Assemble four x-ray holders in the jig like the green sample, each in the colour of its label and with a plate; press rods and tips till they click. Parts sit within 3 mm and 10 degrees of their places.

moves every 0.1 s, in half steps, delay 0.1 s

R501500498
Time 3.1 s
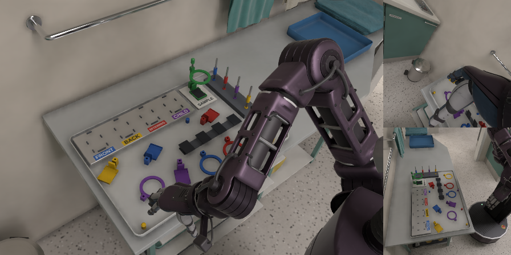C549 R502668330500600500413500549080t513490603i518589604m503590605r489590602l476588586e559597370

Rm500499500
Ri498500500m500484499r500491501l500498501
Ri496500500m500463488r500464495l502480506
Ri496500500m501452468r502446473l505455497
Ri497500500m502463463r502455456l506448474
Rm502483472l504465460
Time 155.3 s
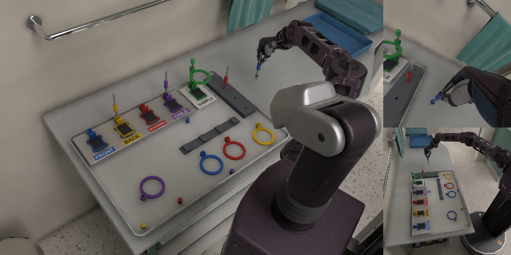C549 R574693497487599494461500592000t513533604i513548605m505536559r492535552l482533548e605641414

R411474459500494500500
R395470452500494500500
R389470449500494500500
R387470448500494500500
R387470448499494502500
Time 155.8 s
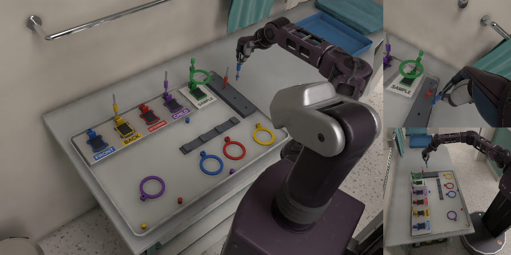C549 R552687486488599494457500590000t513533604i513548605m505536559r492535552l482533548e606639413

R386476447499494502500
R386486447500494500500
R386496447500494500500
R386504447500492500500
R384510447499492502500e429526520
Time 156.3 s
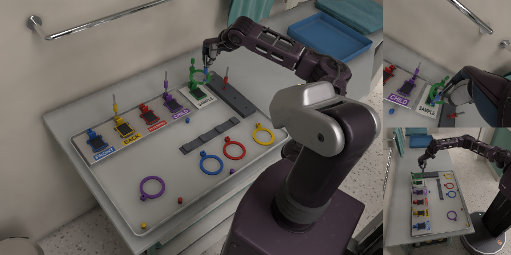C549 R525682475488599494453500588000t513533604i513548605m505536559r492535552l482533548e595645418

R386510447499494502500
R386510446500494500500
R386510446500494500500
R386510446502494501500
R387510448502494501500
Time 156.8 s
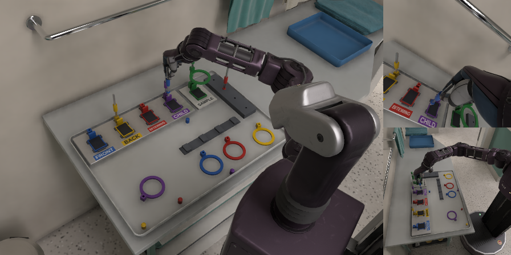C549 R495685461488599492448501585000t513533604i513548605m505536559r492535552l482533548e573652422

R386510446500494500500
R385510445500494500500
R386510446502494501500e398506477
R388510446502494501500e399498471
R390514447e397498461
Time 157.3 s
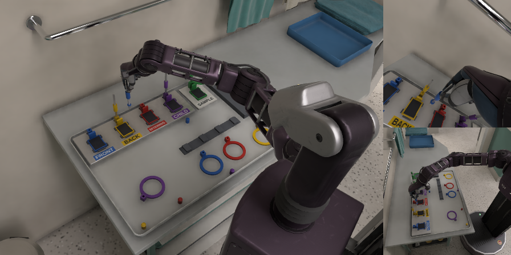C549 R461688446489599492443500582000t513533604i513547605m505536559r492535552l482533548e546656419

R392518448e396498452
R405524454501502503500
R423528462501506503500t499502500
R454526476
R481520489502504501500
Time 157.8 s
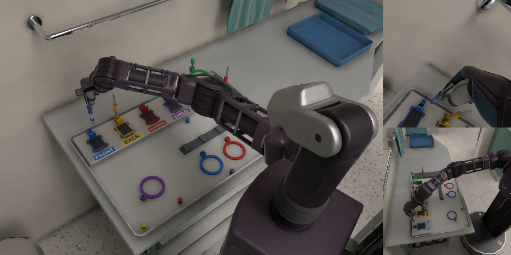C549 R435694434489599492443500582000t513533604i513547605m505536559r492535552l482533548e521656407

R496512498
hold
hold
hold
Rt501503499
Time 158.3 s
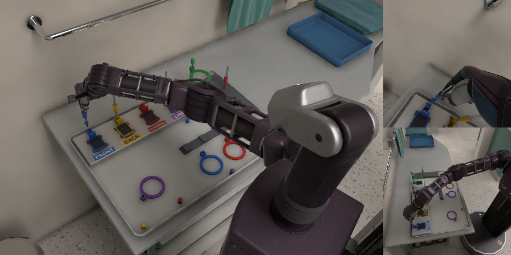C549 R433697433488599492444500583000t512532605i513547605m505536559r492535552l482533548e518657404

hold
R503500497
hold
hold
hold
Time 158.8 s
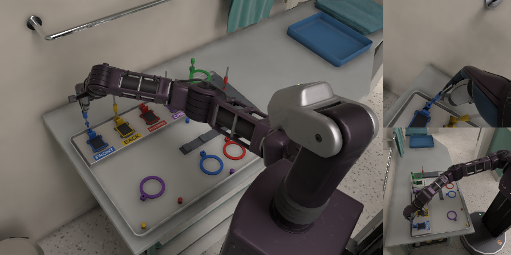C549 R433697433488599493444500583000t512533604i513547605m505536559r492535552l482533548e519657404

R501500494500502500500
R502502492500504500500
R502504492500504500500
R502506492
hold
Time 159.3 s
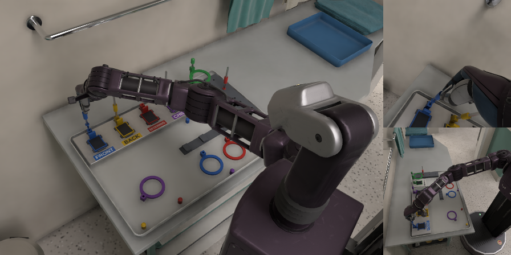C549 R433698432488599493446500584000t512533604i513547605m505536559r492535552l482533548e519657404

hold
R501498498
hold
hold
R501500498
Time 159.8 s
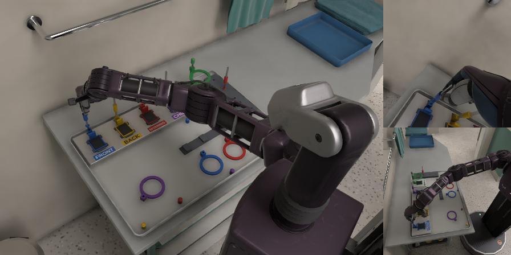C549 R433699432488599493446500584000t512533604i513547605m505536559r492535552l482533548e519658404

hold
hold
R501500498500502500500
hold
hold
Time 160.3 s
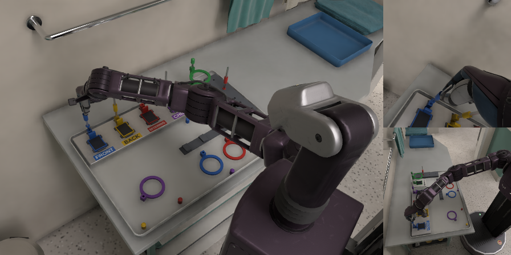C549 R433699432488599493447500585000t512533604i513547605m505536559r492535552l482533548e519658404

R499502497
R499506497
R502508496
R502506496
R501502498
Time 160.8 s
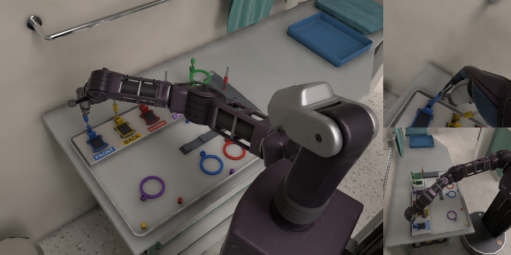C549 R433700432488599492447500585000t512533604i513547605m505536559r492535552l482533548e519659404

hold
hold
R501502498
R503506499
R504512500
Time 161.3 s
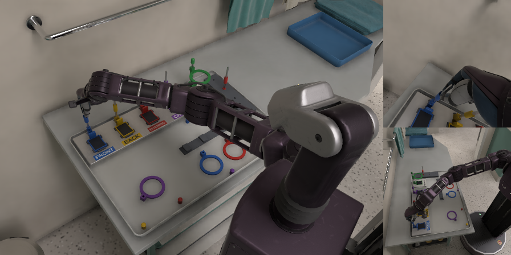C549 R433701432488599492447500585000t512533604i513547605m505536559r492535552l482533548e518659403

R504514502
R502518501
R499518497
R500520496
R502526496
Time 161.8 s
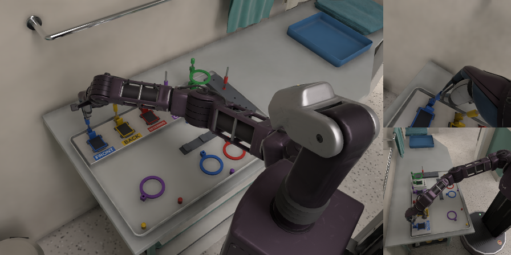C549 R434705433488599493447500585000t512533604i514547605m505536559r492535552l482533548e519661403

R501530498499500497500
R501534498
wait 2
R501528498
R501522498
R501512498
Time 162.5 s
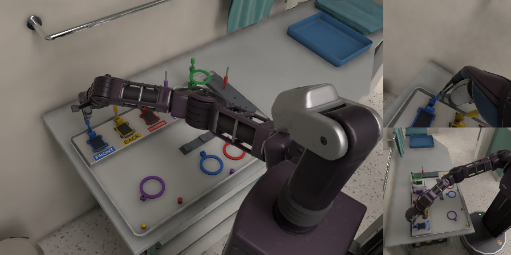C549 R434705433487599493447499585000t512532604i514546604m505536559r492535552l482533548e518661402

R501504498
R501498498
R502494496
R502494496
hold
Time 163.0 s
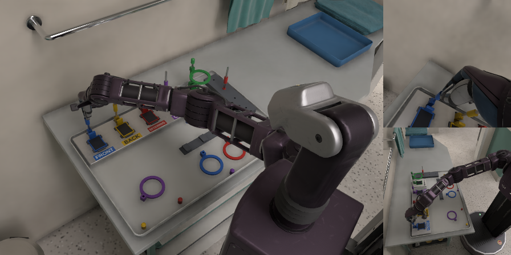C549 R434705433488599492447500585000t512533604i514547605m505536559r492535552l482533548e519661403

hold
hold
R501500498
R501502498
hold
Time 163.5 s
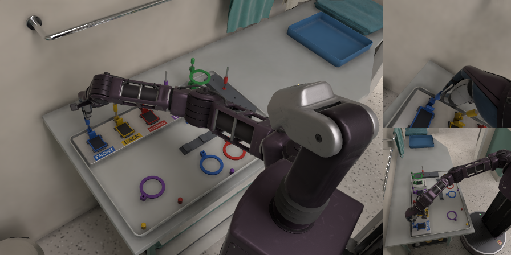C549 R434704433488599492447500585000t512532604i514547605m505536559r492535552l482533548e519661403

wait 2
Rt500501500i500499500
Rt500499500i500499500
Rt500498500i500502500
Rt500496500i499504500
Rt500492500i499508500m500500501r500500501l500500501
R499500497t500492500i499508500m500500502r500500502
Ri500504500
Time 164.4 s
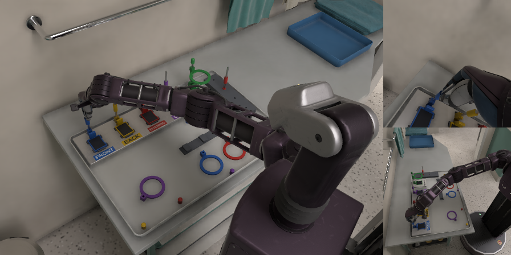C549 R434705433488599492447500585002t512529605i513551605m505536559r492534552l482533548e519661403

Rm500500502l500500501
Rr500500501
Rl501500501
Rm500500501
Rr500499501
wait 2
R501488498
R501476498
